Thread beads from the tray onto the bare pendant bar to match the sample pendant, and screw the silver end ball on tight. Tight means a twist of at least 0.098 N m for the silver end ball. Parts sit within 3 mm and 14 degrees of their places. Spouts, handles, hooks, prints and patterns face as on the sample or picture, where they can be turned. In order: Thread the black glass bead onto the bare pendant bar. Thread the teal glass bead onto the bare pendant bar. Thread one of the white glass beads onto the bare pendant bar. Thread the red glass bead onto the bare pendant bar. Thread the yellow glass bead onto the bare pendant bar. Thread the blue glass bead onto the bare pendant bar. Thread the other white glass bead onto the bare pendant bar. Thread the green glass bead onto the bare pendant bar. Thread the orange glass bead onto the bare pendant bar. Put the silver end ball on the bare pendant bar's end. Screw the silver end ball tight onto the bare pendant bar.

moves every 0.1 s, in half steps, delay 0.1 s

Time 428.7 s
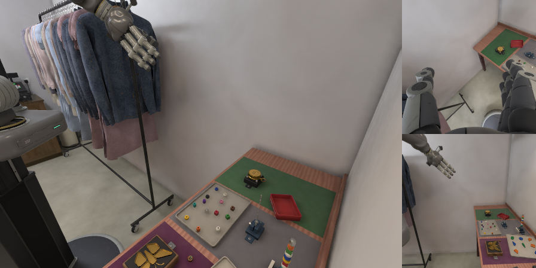C525 R451501445570565531511533406152t500408676i530590678m500590678r470590678e312436389

hold
Ri500503499r500503499
Ri500513494r500513494
Ri500520490r500520490
Ri500528483r500528483
Ri500521485r500521485
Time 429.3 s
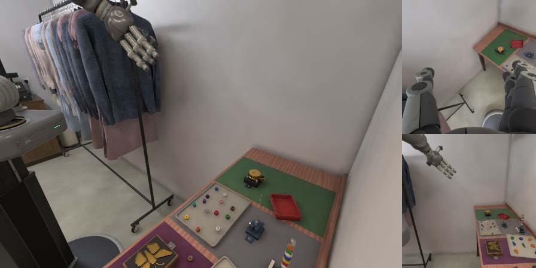C525 R451501445570565531511533406152t500408676i530611668m500590678r470611668e312436389

Ri500511491r500511491
Ri500505496r500505496
hold
Rt500501500i500507494m500499500r500507494
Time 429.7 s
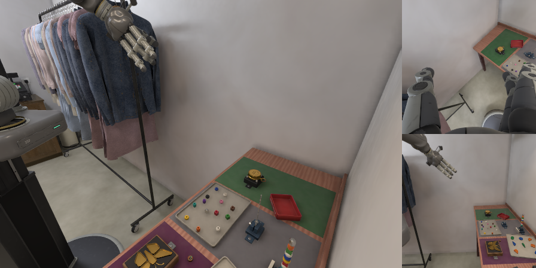C525 R451501445570565531511533406152t500407676i530619662m500590678r470619662e312436389

R502502499t500509500m500491500
R503504497t500512500m500488500
R503504497t500511499m500489499
Rt500509499m500490499
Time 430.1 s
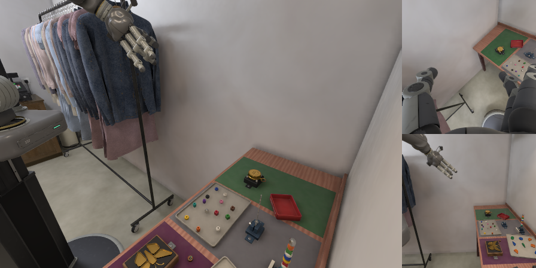C525 R451501445570565531511533406136t500419676i530624657m500578678r470624657e313436389

Rt500507500m500489500
Rt500507500m500488500
Rt500507500m500488500
R500500500t500507500m500488500
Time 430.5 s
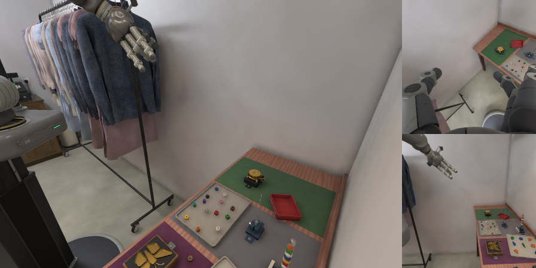C525 R451501445570565531511533406114t500427676i530625657m500564678r470625657e313436389

Rt500508500m500488500
Rt500508499m500488500
Rt500509500m500488498 B504500500
Rt500509500m500488492 B514500500
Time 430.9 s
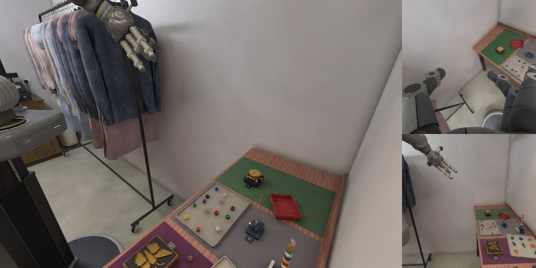C525 R452501445570565531511533406091t500436676i530625657m500550678r470625657e314436389

Rt500510500m500488487 B528500500
Rt500510500m500488485 B541500500
Rt500510500m500489490 B551500500
Rt500509498m500490495 B555500500
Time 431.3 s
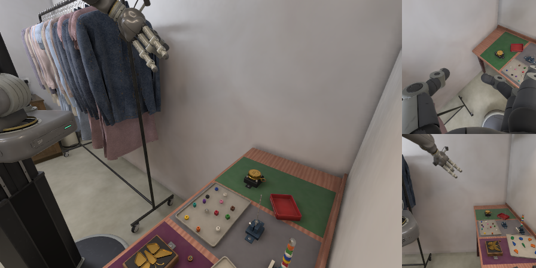C525 R469501444570565531511533406064t500446676i530625657m500533662r470625657e330436388

Rt500511490m500491498 B556500500
Rt500512486m500489499 B552500499
Rt500512484m500495499 B545500499
Rt500511489m500495500 B534500500
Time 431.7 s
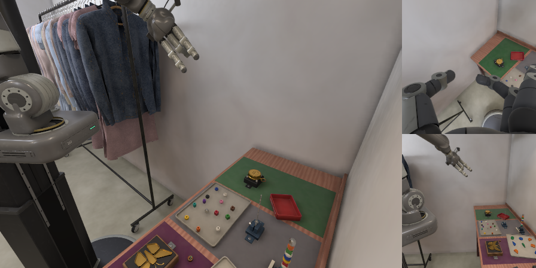C525 R493502442570565531511533406037t500461663i530625657m500522660r470625657e354435387

Rt500508494m500497500 B520500500
Rt500506499
Rt500505501
Rt500506501
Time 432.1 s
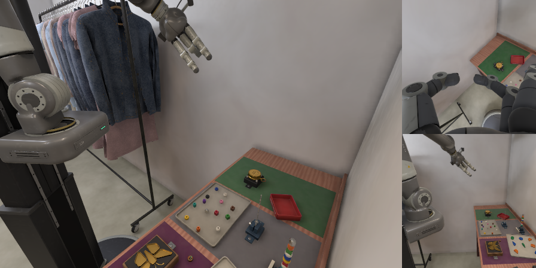C525 R497501442570565531511533406026t500470657i530625657m500519660r470625657e359435386

Rt500506500
Rt500506500
Rt500505500
Rt500500499m500498500
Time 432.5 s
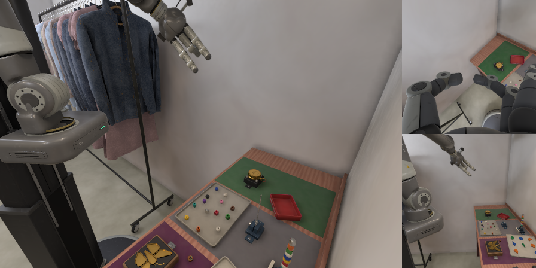C525 R497502442570565531511533406020t500476658i530625657m500519660r470625657e359436386

Rt500502498i500498502m500493497r500498502
Rt500500499i500500499m500499500r500500499
Rt500504499i500498501m500496498r500498501
R501504498501502502500t500502501i500502498m500504502r500502498
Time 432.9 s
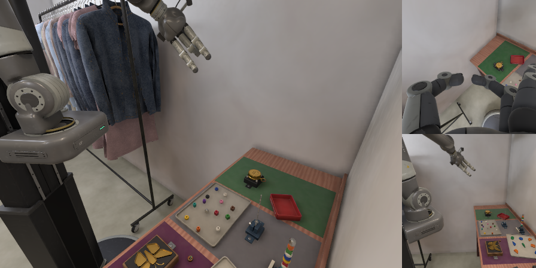C525 R497501442570565531511533406015t500477657i530621660m500516659r470621660e359436386

R504518491502504506500i500503497r500503497
R509540481501508510500t500500501i500503497r500503497
R514564467501516518500i500505496r500505496
R516582459502520524500i500503497r500503497
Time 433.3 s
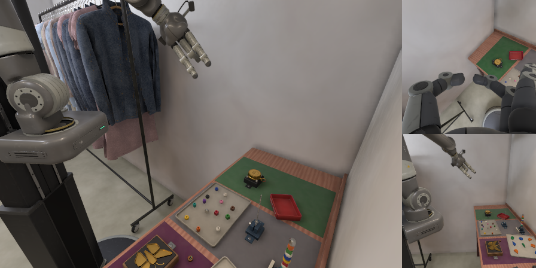C525 R499510438566570526501534406017t500479658i530619662m500519660r470619662e363435388

R517590454503522526500
R516590450503524528500i500505496r500505496
R514590451503526528500i500505496r500505496
R512590451501526527500
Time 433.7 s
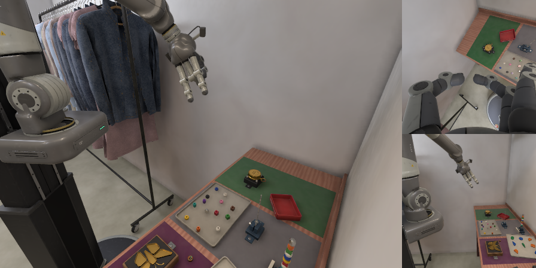C525 R502528428555581519480535408017t500479658i530620661m500519660r470620661e373434391

R510588450500526525500i500503497r500503497
R508586450500526525500
R508586450500526525500
R508586452500528525500
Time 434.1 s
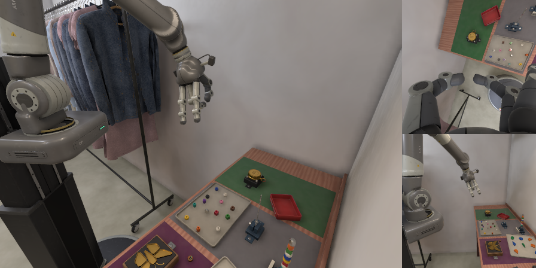C525 R504551416539592509453528416017t500479658i530624657m500519660r470624657e394436392

R506586451500528525500
R504586451498528525500
R504586451498528523500
R504588453498528523500
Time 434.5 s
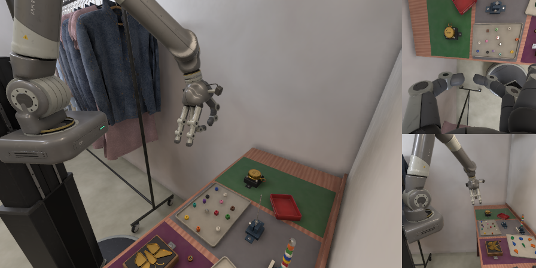C525 R504568406524597503433518428017t500479658i530624657m500519660r470624657e408440392

R506588453498528523500
R504592453497528521500
R502594454497528521500
R502594454497528521500
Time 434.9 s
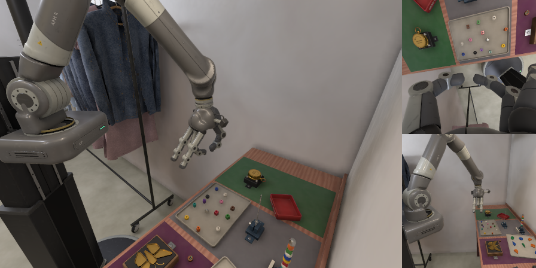C525 R505591394504600498416502446017t500479658i530624657m500519660r470624657e432453392

R501592458497526519500
R499582465496524516500
R499558473497516511500
R498534484498508507500
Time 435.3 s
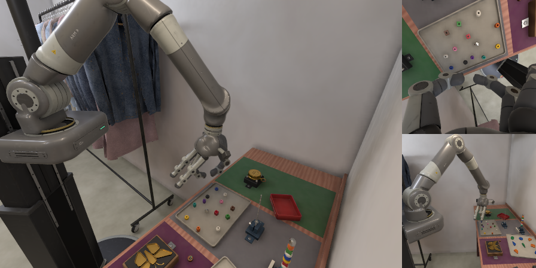C525 R505609386490599496408489462017t500479658i530624657m500519660r470624657e447466392

hold
R500502500
hold
hold
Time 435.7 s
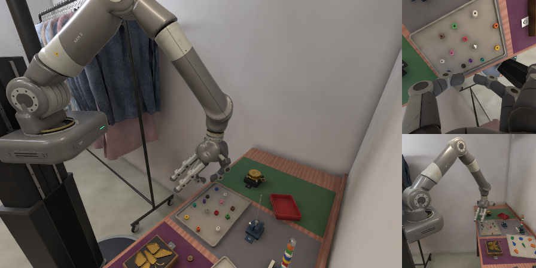C525 R505611385489599496408488463017t500479658i530624657m500519660r470624657e448467393

R500514506497500497500
R498532515495500495500
R497556521492500494500
R499572519490500494500e527538532
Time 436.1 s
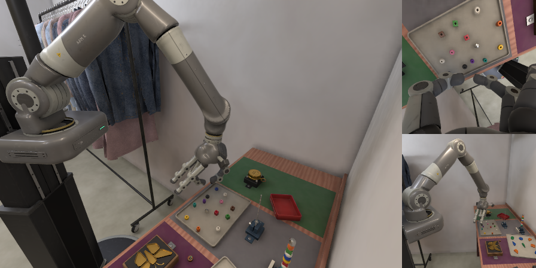C525 R505618388492599492407489464017t500479658i530624657m500519660r470624657e451471397

R499562513493500496500e525536524
R502542506497500495500e515526525
R500518500
R498504501
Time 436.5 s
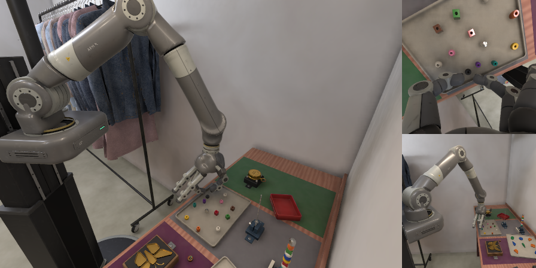C525 R505628390494599488407491464017t500479658i530624657m500519660r470624657e455477402

hold
R500500500
R500502500
R500508500
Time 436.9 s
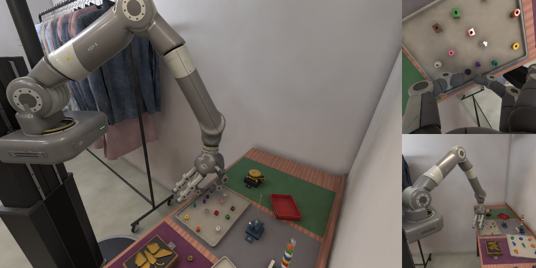C525 R505628390495599489407491464017t500479658i530624657m500519660r470624657e455477402

R500514500
R499518498
R498518499
R498516501
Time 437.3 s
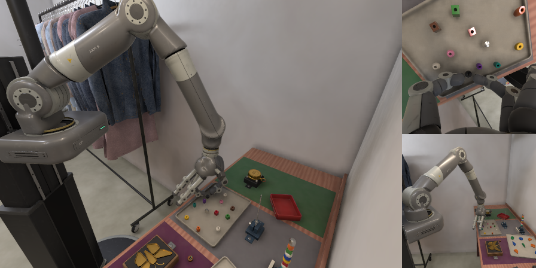C525 R505631389495599488407491464017t500479658i530624657m500519660r470624657e456479402

R500512500
R500506500
hold
hold
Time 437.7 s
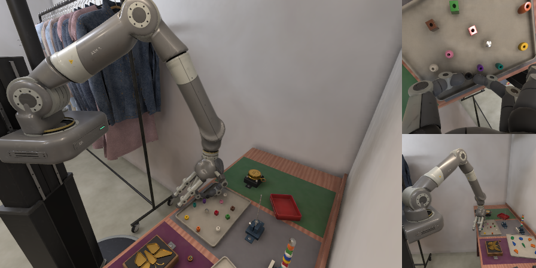C525 R504634390495599489407491464017t500479658i530624657m500519660r470624657e457480402

R500500500t500505500m500495500
hold
Rm500495500
Rt500504500m500495500
Rt500500499i500499501m500497498r500499501
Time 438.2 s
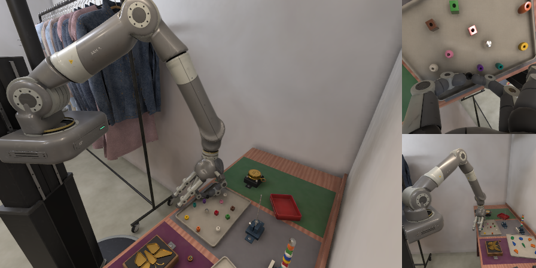C525 R504634390495599489407491464010t500482658i530624657m500515661r470624657e457480402

Ri500495504r500495504
Ri500493506r500493506
Ri500492506r500492506
Ri500494505r500494505
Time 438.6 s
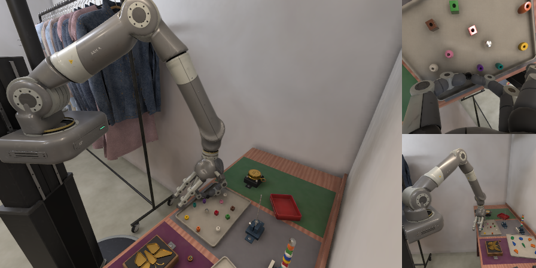C525 R504634390495599489407491464010t500481658i530619661m500514660r470619661e457480402

hold
hold
R500488500i500498501r500498501
R501476498
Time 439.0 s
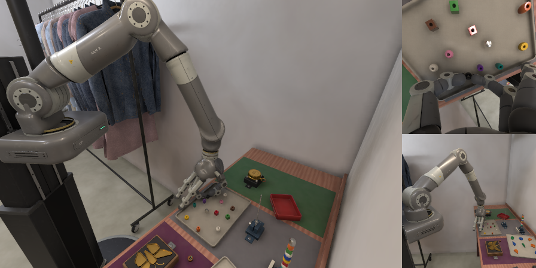C525 R504633390495599489407491464010t500481658i530615665m500514660r470615665e457480402

R506464492500498500500
R514456484501496502500
R533446469501494502500
R548438454500490500500
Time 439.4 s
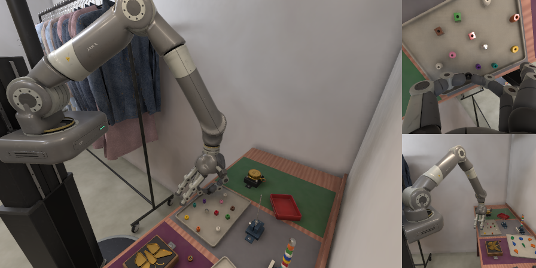C525 R507625387494599489408490462010t500481658i530613666m500514660r470613666e454475399

R556436446500486500500
R558436444500486500500
R559436441500486500500
R561438441498486501500e502500460
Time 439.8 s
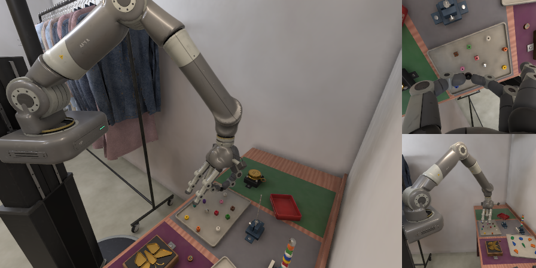C525 R520610375496599488412491453010t500481658i530613666m500514660r470613666e453472392

R561440441500488500500
R561440441500488500500
R559444441500486500500
R556450446500488500500
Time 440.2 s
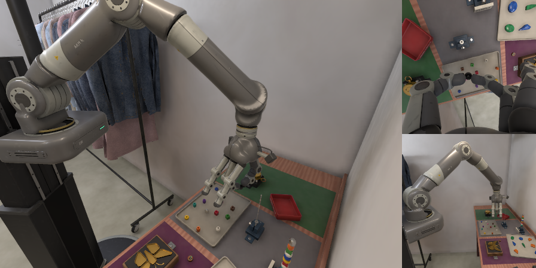C525 R533596361497599487418490444010t500481658i530613666m500514660r470613666e454475383

R543466458499492498500
R528484472499496498500
R513492486
hold
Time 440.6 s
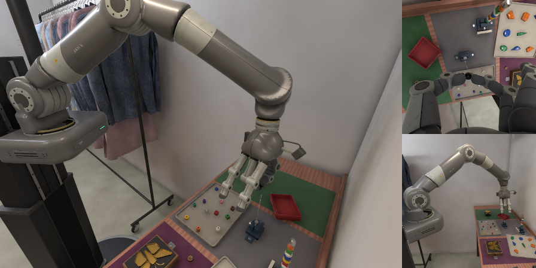C525 R542590353497599487421490440010t500481658i530613666m500514660r470613666e456478380

R500500500
Rm500499500
R500502500
R503508497
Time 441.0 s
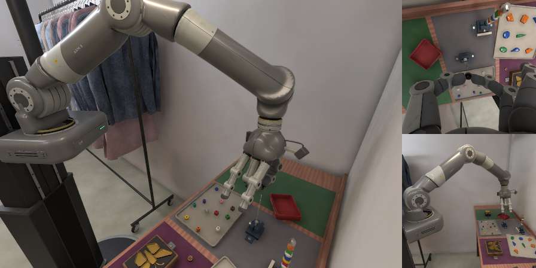C525 R542590353498599487421490440010t500481658i530613666m500514660r470613666e456478380

R505512495t500502499m500498499
R503516497
R501514498
R500512500
